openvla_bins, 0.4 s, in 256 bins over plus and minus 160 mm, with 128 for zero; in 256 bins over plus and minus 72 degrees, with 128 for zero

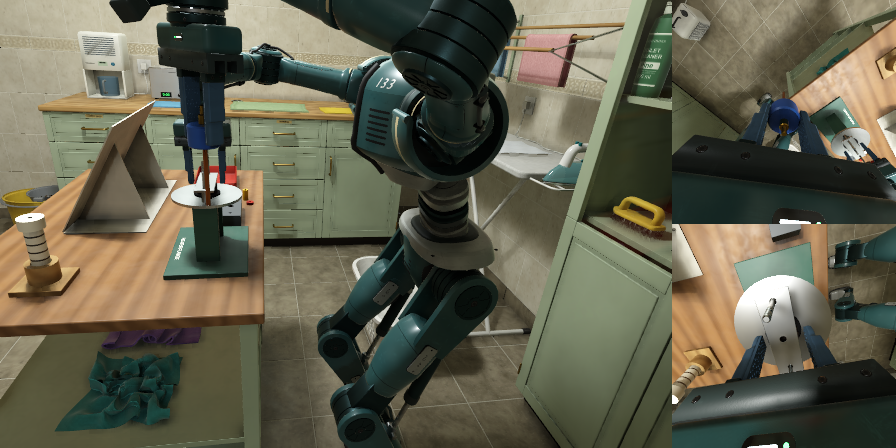R -280 -101 904, -5 91 40, 98 -3 19, 54. L -165 -116 520, -7 92 40, -73 -32 61, 39. Base. Camera 469, 6 -91 -40

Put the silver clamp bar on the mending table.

128 128 128 128 128 128 24 128 128 128 128 128 128 0 128 128 128
